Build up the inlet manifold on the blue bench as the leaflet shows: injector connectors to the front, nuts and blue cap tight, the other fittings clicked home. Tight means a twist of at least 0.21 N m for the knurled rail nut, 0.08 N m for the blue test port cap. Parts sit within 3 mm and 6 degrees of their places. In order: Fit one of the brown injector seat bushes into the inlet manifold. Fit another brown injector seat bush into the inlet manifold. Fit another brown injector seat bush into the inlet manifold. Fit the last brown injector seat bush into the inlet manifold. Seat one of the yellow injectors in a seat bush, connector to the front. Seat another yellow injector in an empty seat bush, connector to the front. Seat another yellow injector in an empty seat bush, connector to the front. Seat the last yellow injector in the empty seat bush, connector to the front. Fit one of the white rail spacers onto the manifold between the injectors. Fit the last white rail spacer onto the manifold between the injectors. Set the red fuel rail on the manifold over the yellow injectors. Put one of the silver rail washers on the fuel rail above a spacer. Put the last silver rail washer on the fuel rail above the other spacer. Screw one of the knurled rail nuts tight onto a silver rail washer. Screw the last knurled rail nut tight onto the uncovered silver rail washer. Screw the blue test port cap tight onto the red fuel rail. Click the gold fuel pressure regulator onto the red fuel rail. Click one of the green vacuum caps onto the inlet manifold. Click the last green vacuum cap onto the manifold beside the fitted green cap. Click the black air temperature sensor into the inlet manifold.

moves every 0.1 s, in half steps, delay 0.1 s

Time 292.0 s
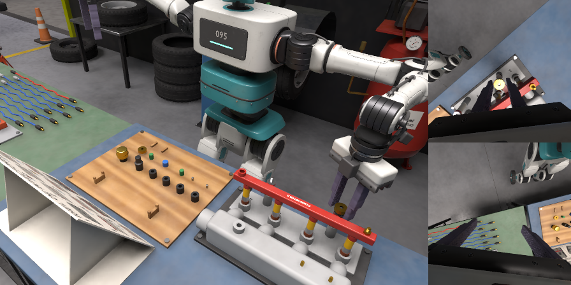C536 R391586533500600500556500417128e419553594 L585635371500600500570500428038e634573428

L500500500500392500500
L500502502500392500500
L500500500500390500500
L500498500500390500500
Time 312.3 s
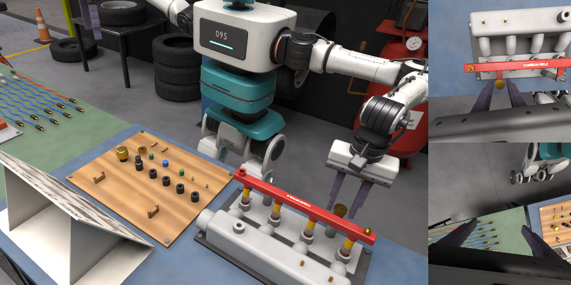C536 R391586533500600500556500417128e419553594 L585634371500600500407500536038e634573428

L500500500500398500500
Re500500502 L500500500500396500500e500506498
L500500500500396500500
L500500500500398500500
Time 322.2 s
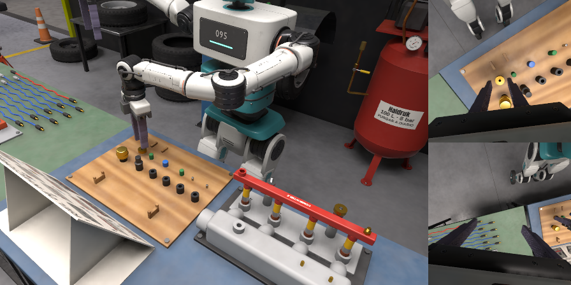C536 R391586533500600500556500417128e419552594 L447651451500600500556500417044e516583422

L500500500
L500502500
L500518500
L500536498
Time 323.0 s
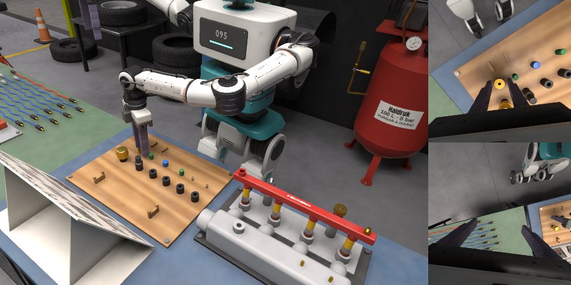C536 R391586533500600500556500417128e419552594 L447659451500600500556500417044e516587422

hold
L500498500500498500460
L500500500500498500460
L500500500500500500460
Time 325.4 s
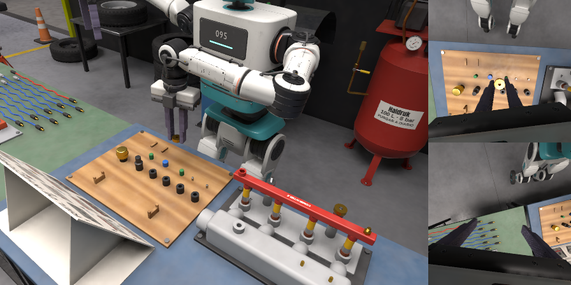C536 R391586533500600500556499417128e419552594 L488630428499600500596501474028e553574399

L598478446502464498500
L596478447500464498500
L596478449500462498500
L596478447500462498500
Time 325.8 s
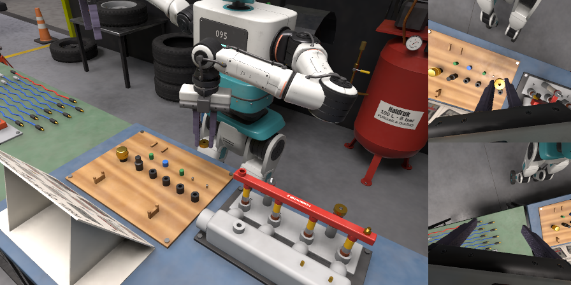C536 R391586533500600499556499417128e419552594 L509625417499600500600501502028e577573397

L598478446502464498500
L596478447502464498500e605488525
L596478449500464498500
L594478449500464498500
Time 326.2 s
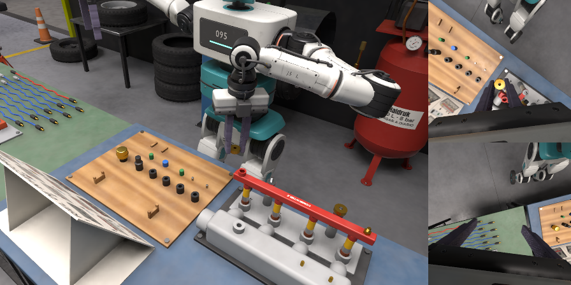C536 R391586533500600500556499417128e419553594 L527621407499600500597501526028e601572402

L592478450500464498500
L586482451500466498500
L564496463500476498500
L539510478500488498500
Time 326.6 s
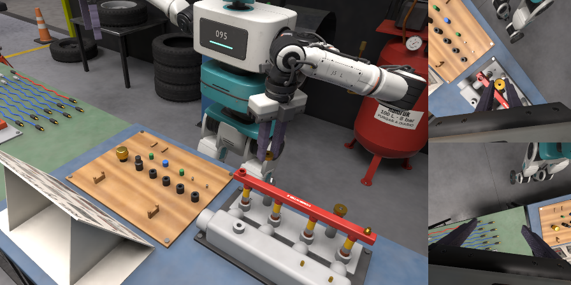C536 R391586533500600500556500417128e419553594 L546618396500600500587500549028e616572411

L517512491
hold
L500500500500500500500
hold
L500502500
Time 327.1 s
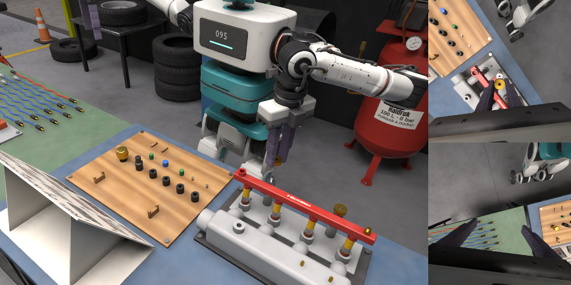C536 R391586533500600500556500417128e419552594 L547619396500600500587500550028e618573412

L500516500
L500530500
L498536500
L498538500
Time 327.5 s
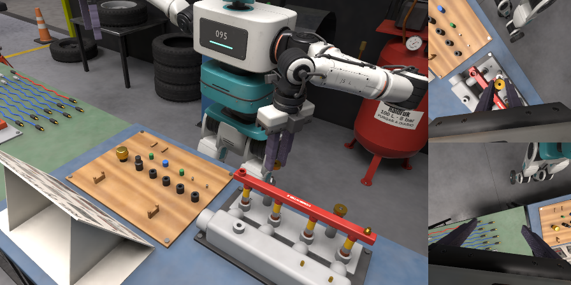C536 R391586533500600500556500417128e419552594 L547626396500600500587500550028e619573412

L500534500
L500528500
L500520500
L500518500
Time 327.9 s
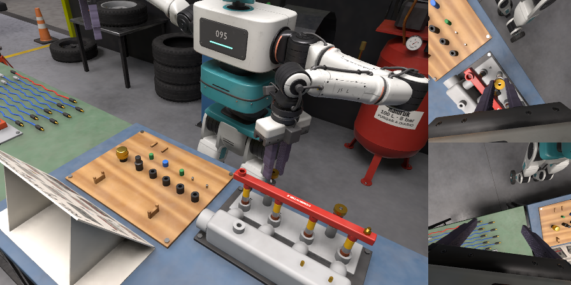C536 R391586533500600500556500417128e419552594 L547632396500600500587500550028e620574413

L500516500
L500514500
L500510500
hold
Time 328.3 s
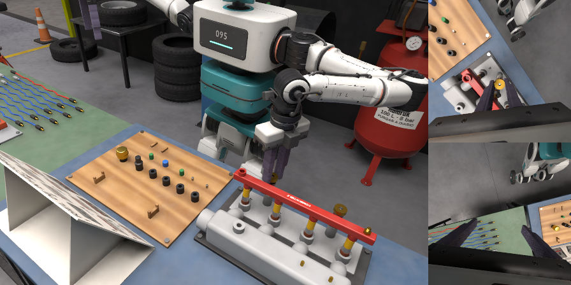C536 R391586533500600500556500417128e419552594 L547634396500600500587500550028e620575413

hold
L500504500500544500500
L500504500500588500500
L500504500500604500500
L500504498500606500500
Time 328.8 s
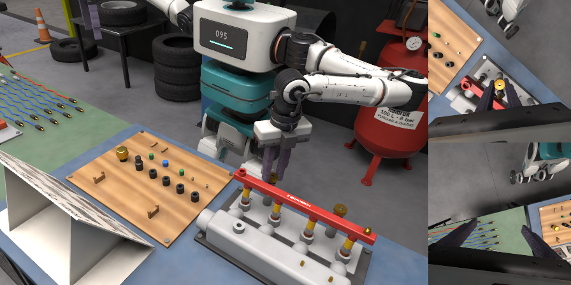C536 R391586533500600500556500417128e419553594 L547634396500600500600500500027e620575413

L500504498500606500500
L500504498500606500500
L498504498500606500500e500496498
L498502498500606500500
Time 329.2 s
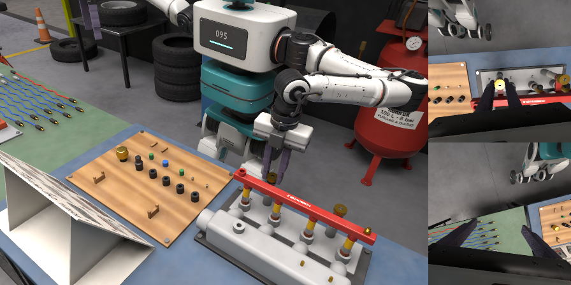C536 R391586533500600500556500417128e419552594 L548634396500600500577500436027e620575413

L498502498500606500500
L498502500500606500500
L498502500500606500500
L498502500500606500500
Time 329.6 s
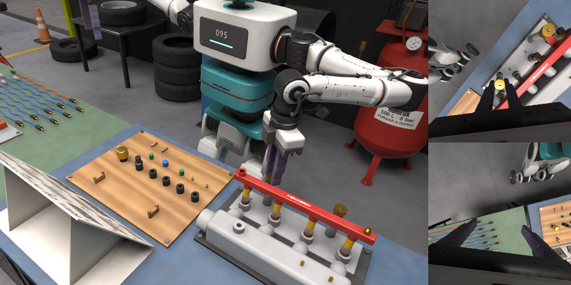C536 R391586533500600500556500417128e419552595 L548634396500600500508500400027e620575413

L498502500500606500500
L498502500500606500500
L498502500500606500500
L498502500500608500500
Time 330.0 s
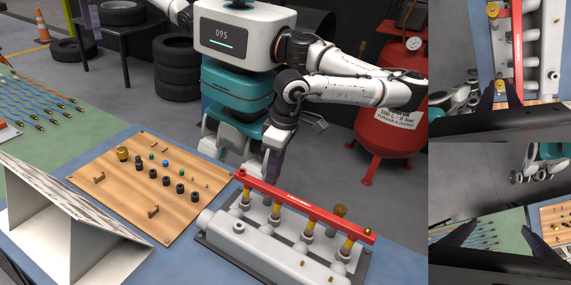C536 R391586533500600500556500417128e419552595 L548634395500600500434500425027e620575413

Re500500498 L498502500500608500500e502494502
L498502500500606500500
L498502500500606500500
L498502500500606500500
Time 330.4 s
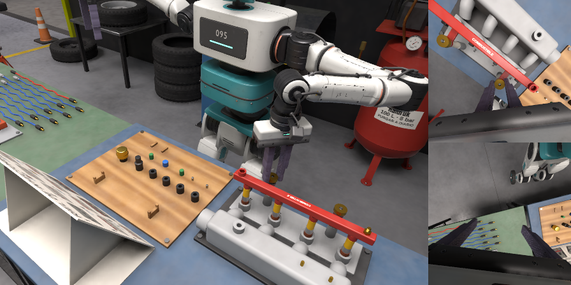C536 R391586533500600500556500417128e419552594 L547634395500600500400500506027e620575413

L498502500500606500500
L500502500500606500500
L500502500500604500500
L500502500500598500500
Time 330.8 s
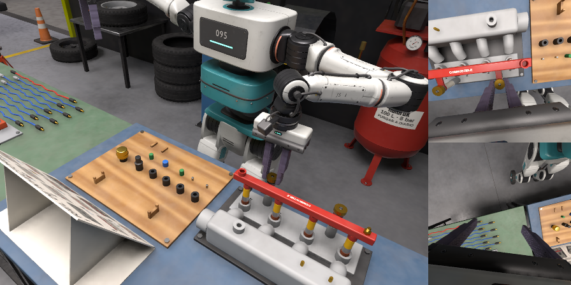C536 R391586533500600500556500417128e419552594 L547634395500600500427500569027e620575413

L500502500500562500500
hold
hold
hold
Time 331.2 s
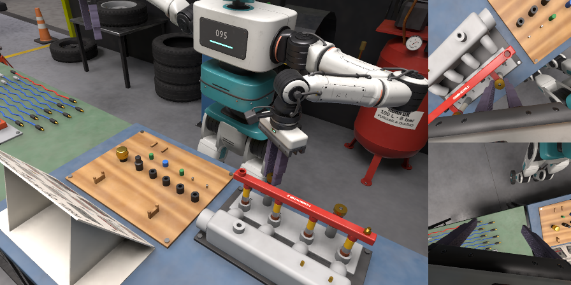C536 R391586533500600500556500417128e419552594 L547634395500600500457500590027e620575413

L500502500500500500511
hold
hold
hold
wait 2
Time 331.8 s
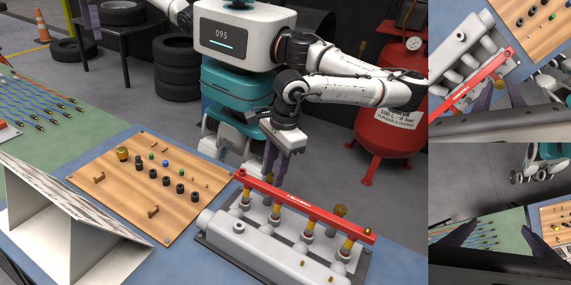C536 R391586533500600500556500417128e419552594 L547634395500600500457500590038e620575413

L500500500500474500500
L500500500500430500500
L500500500500402500500
L500500500500392500500
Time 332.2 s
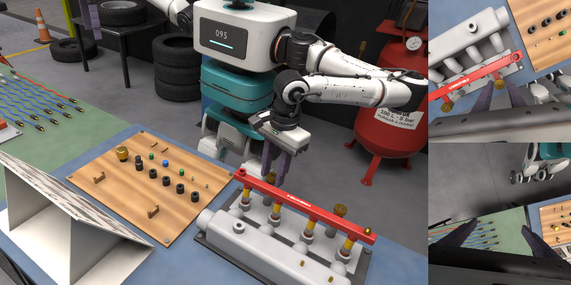C536 R391586533500600500556500417128e419552594 L547634395500600500416500555038e620575413

L500500500500390500500
Re500502500 L500500500500390500500e500494500
L500500500500390500500
L500498500500390500500
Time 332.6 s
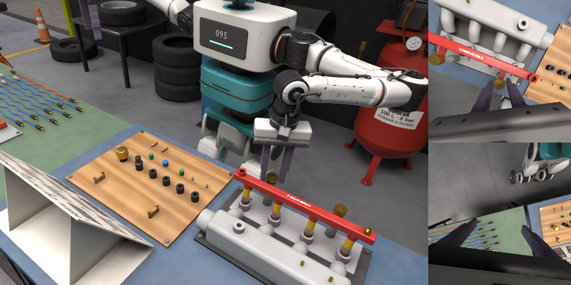C536 R391586533500600500556500417128e419553594 L547634395500600500401500484038e620575413

L500500500500390500500
L500500500500390500500
L500500500500392500500
L500500500500392500500
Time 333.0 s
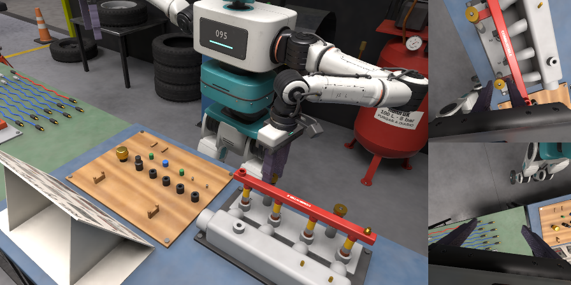C536 R391586533500600500556500417128e419553594 L547634396500600500445500416038e620575413

L500500500500390500500
L500500500500390500500
L500500500500390500500
L500500500500390500500
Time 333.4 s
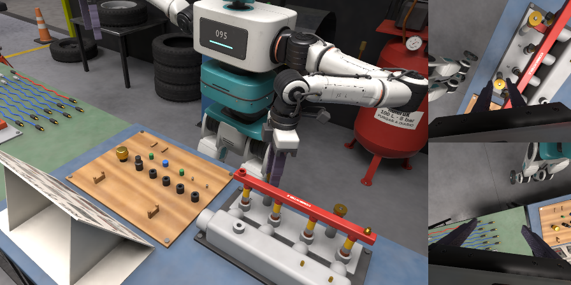C536 R391586533500600500556500417128e419553594 L547634395500600500535500406038e620575413

L500500500500390500500e500494500
L500500500502392500500
L500500500502392500500
L500502500500390500500
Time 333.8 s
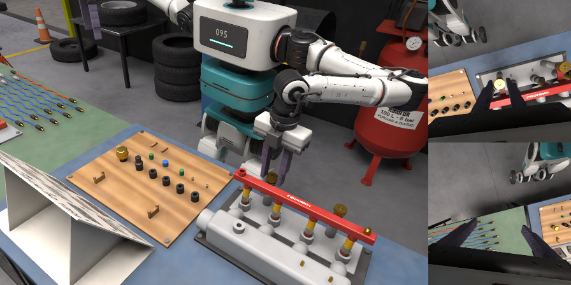C536 R391586533500600500556500417128e418552595 L547634395500600500588500453038e620575413

L500500500500390500500
L500500502500390500500
L500500502500390500500
L500500500500390500500
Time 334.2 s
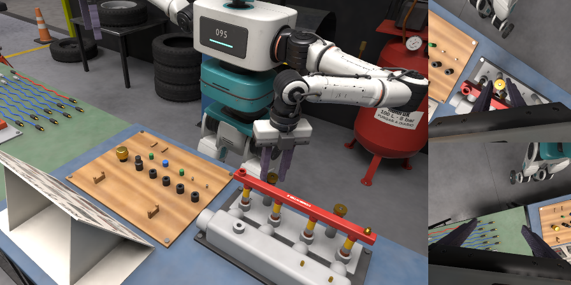C536 R391586533500600500556500417128e418552595 L547634396500600500590500544038e620575413

L500500498500390500500
L500500500500392500500
L500500500500416500500
L500500500500460500500
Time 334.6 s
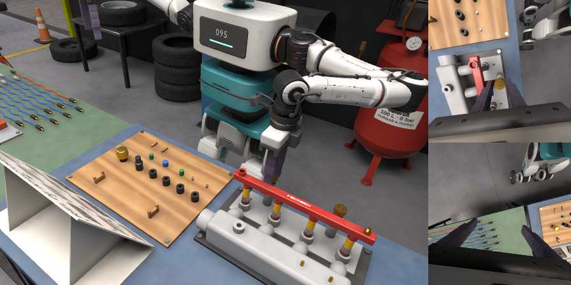C536 R391586533500600500556500417128e418552595 L547634395500600500541499591038e620575413

hold
hold
L500500500500500500462
hold
hold
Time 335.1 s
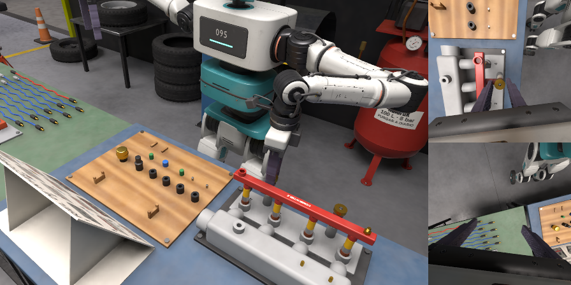C536 R391586533500600500556500417128e418552595 L547634395500600500540499592038e620575413

hold
hold
hold
L500500500498526500500
L500500500498570500500
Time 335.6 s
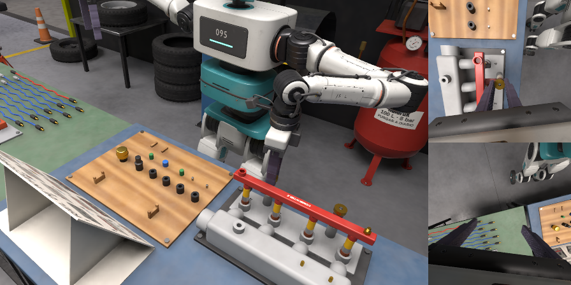C536 R391586533500600500556500417128e418552595 L547634396500600500542499591027e620575413

Re502500500 L500500500500598500500e502492502
L500500500500608500500
L500500500500610500500
L500500500500610500500
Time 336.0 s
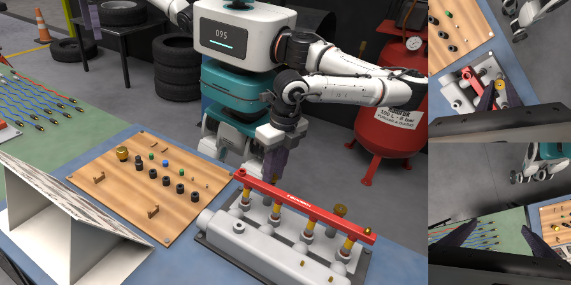C536 R391586533500600500556500417128e419552594 L547634396500600500592500539027e620574413

L500500500500610500500
L500500500500610500500
L500500500500610500500
L498500500500610500500
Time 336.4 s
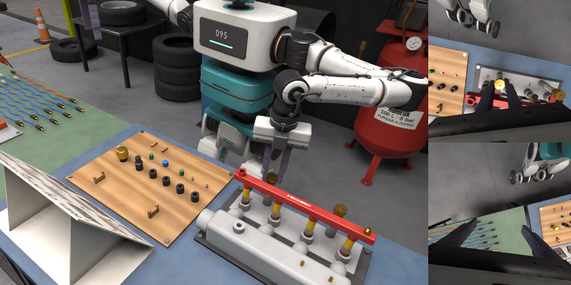C536 R391586533500600500556500417128e419552594 L547634396500600500591500458027e620575413

L498500500500610500500
L498498500500610500500
L498498500502610500500
L498498500502610500500
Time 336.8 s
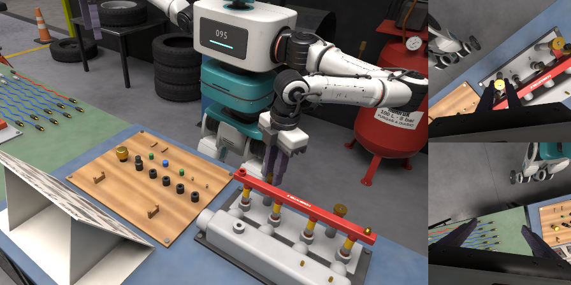C536 R391586533500600500556500417128e419552594 L547634396500600500519500402027e620575413

L498498500500608500500
L498498500500608500500
Re500500498 L498498500500610500500e502492502
L498498500500610500500
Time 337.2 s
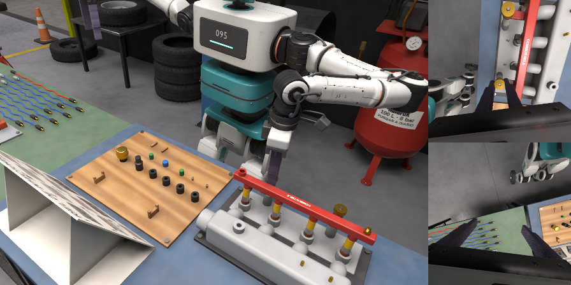C536 R391586533500600500556500417128e419552594 L547634395500600500449500414027e620575413

L498498500500610500500
L498498500500610500500
L498498500500610500500
L498498500500610500500
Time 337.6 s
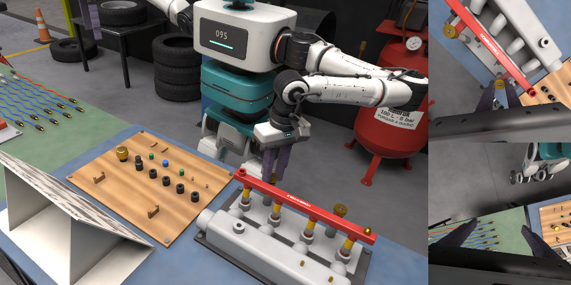C536 R391586533500600500556500417128e419552594 L547634395500600500402500480027e620575413

L500498500502610500500
L500498500502610500500
L500498500500610500500
L500498500500610500500
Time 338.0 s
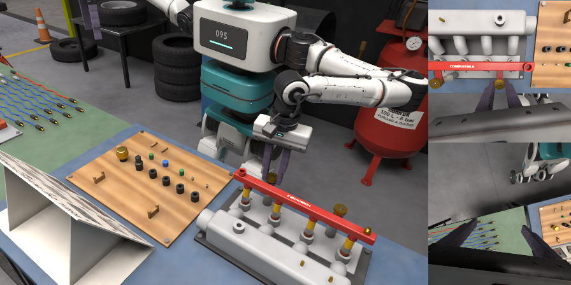C536 R391586533500600500556500417128e419552594 L547634395500600500420500559027e620575413

L500498500500584500500
L500498500500540500500
hold
hold
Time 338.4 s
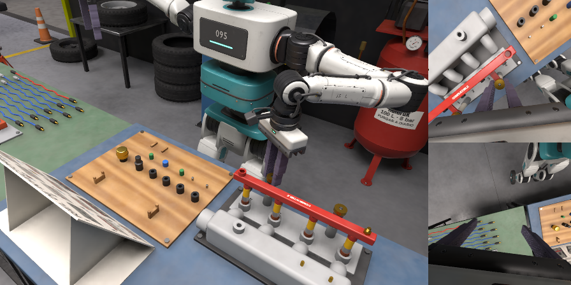C536 R391586533500600500556500417128e419552594 L547635395500600500457500590027e620575413

hold
hold
L500496500
hold
hold
L500496500500500500511
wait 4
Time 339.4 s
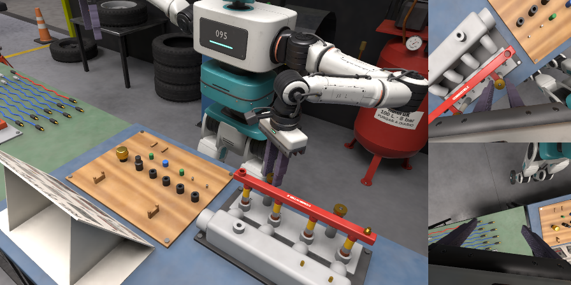C536 R391586533500600500556500417128e419552594 L547634395500600500457500590038e620575413

hold
L500500502500476500500
L500500502500432500500
L500500500500400500500
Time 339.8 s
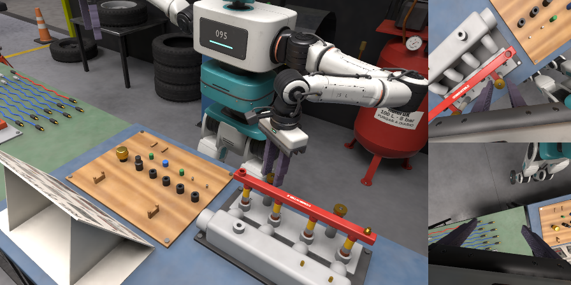C536 R391586533500600500556500417128e419552594 L547634396500600500444500583038e620575413

L500500500500390500500
L500500500500390500500e500494500
L500500500500390500500
L500502500500390500500
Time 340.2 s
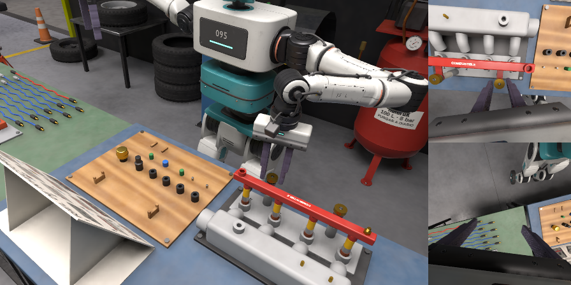C536 R391586533500600500556500417128e419552595 L547634396500600500400500505038e620575413

L500502500500392500500
L500500500500392500500
L500498500500390500500
L500500500500390500500
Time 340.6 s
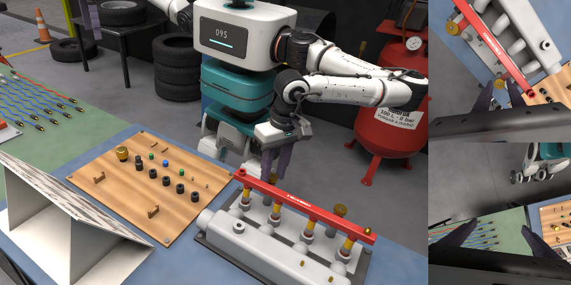C536 R391586533500600500556500417128e419552595 L547634396500600500422500438038e620575413

L500500500500390500500
L500500500500390500500
L500500500502390500500
L500500500502392500500
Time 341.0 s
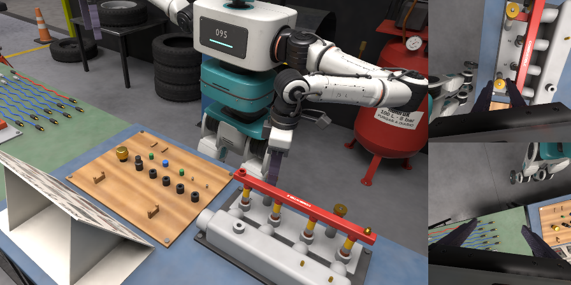C536 R391586533500600500556500417128e419552595 L547634395500600500505500400038e620575413

Re502500500 L500500500500392500500e500494500
L500500500500390500500
L500498500500390500500
L500500500500390500500
